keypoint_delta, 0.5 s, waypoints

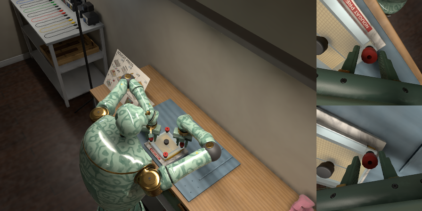R 176 1400 1049, 0 100 0, 97 0 -26, 39. L -11 1401 1091, 0 100 0, -97 0 26, 39. Base. Camera 2354, 2 71 70, 100 -2 0

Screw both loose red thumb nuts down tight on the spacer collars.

R500499500523501436478501562 L500500500521499436477500562 B500500500
